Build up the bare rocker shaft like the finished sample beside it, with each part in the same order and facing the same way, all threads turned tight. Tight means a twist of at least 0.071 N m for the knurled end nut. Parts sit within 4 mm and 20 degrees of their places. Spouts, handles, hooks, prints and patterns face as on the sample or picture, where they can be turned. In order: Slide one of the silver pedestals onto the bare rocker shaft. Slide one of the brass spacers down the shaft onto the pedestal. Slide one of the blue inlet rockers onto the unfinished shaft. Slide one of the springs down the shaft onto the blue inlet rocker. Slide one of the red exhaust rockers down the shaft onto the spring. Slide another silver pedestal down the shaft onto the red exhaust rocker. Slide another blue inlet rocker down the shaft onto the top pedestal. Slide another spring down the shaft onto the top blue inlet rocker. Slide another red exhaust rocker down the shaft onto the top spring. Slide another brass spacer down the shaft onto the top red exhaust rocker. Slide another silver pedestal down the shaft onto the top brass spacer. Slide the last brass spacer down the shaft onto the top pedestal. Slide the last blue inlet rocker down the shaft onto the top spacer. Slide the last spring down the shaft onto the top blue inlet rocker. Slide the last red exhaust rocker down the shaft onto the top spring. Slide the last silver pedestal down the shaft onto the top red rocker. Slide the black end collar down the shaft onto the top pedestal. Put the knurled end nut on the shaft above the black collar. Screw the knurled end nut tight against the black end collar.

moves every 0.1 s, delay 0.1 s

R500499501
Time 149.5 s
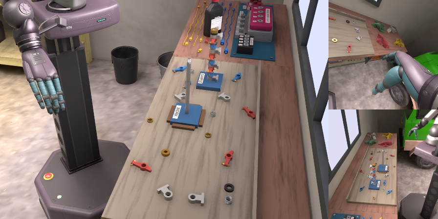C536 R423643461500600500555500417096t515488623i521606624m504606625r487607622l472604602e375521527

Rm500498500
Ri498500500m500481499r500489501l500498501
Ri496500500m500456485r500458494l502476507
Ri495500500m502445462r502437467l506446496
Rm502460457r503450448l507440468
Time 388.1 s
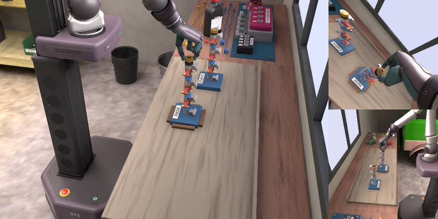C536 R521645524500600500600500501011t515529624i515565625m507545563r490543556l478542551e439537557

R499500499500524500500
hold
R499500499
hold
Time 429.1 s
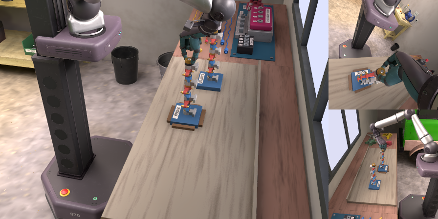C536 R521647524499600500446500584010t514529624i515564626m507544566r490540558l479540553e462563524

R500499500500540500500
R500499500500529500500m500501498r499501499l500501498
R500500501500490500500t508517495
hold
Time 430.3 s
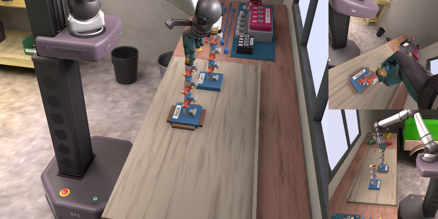C536 R521647524499600500479500598011t512528624i516563626m507545563r490543556l478542551e455559524

Rt510518495i502483494
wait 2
Rt509518495i502484495
R499500501500499500500t505509498i501492498
R499500501500497500500t500499500i500501500
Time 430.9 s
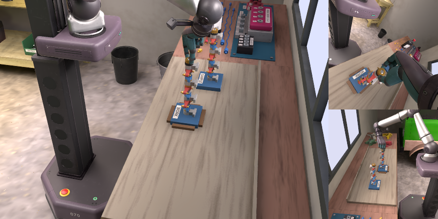C536 R521647524500600500475500597011t513528624i515563626m507545563r490543556l478542551e456559524

R499500501500495500500t500497500i500502500
R499499500500495500500t501496500i500504500
Rt502493500i500508500m500499503r500498502l500499502
Rt502496500m500499507r500499504l500499503
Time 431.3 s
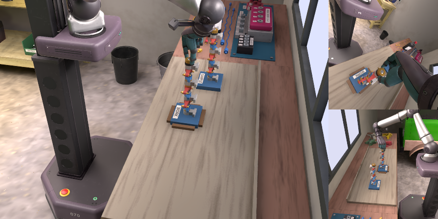C536 R521647524500600500470499595017t513524624i515567626m507545563r490543556l478542551e457560524

R499500501i500504500m499498507r500497505l501498506
Rt501501500m499500506r500499506l500499504
Ri500499500m500500504r500500504l500500502
Rr500501503l500500502
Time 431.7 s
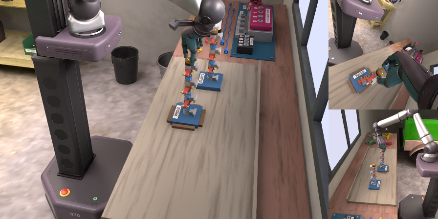C536 R521647524499600500469499595022t514521624i515572626m506543571r490540562l478540556e457560524

Rm500500502r500500502
R499495501t500492500i499507500r500500502
R499488500l501500502
R498477499499503499500r500500501
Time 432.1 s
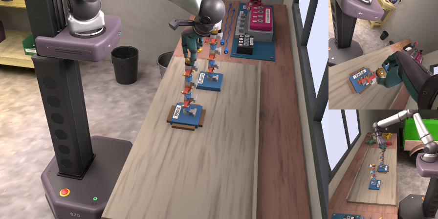C536 R521646524499600500469499595026t515518625i515575626m506543574r490541565l478540558e457560524

R495466497499507499500
R492460495500512500500l500499501
R489461491500517500500
R487466488500521500500
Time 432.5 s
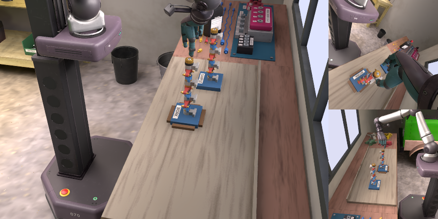C536 R519635523500600500478500598032t514514624i515579626m506543574r490541566l479539560e453555527

R484470485500524500500
R481472481501524500500
R477473477501524500500
R473476471500524500500
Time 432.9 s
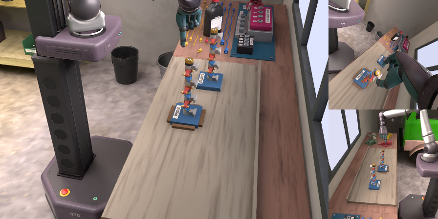C536 R514624517500600500507500600032t515514624i515579626m506543574r490541566l479539560e444549531

R470481468500524500500
R469490466500524500500
R470499467500523500500
R472508470500523500500
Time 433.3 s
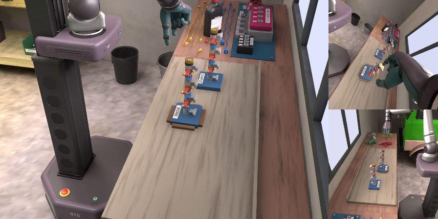C536 R504618506500600500536500593032t515514624i515579626m506543574r490541566l479539560e436545535

R476515474500524500500
R480520479500522500500
R485522485499518500500
R490518490499512500500
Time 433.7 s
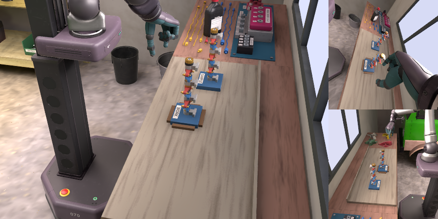C536 R496624496500600501560500580032t515514624i515579626m506543574r490541566l479539560e430544536

R495510496499507500500
R498504499
hold
hold
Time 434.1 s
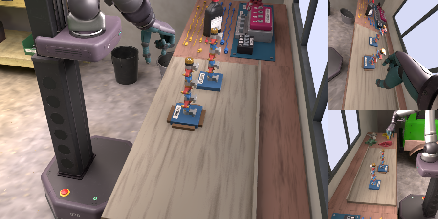C536 R494628494500600500567500574032t515514624i515579626m506543574r490541566l479539560e429544536

hold
hold
hold
R500499502
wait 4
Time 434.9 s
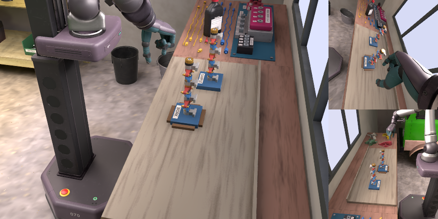C536 R494628495500600500567500574032t515514624i515579626m506543574r490541566l479539560e429544536

hold
hold
hold
hold
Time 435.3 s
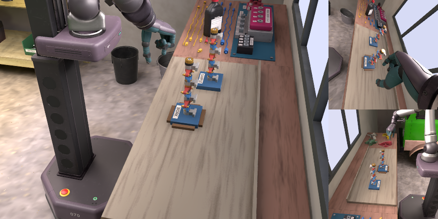C536 R494628495500600500567500574032t515514624i515579626m506543574r490541566l479539560e429544536

hold
hold
hold
hold
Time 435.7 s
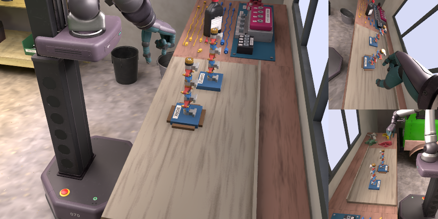C536 R494628495500600500567500574032t515514624i515579626m506543574r490541566l479539560e429544536

done
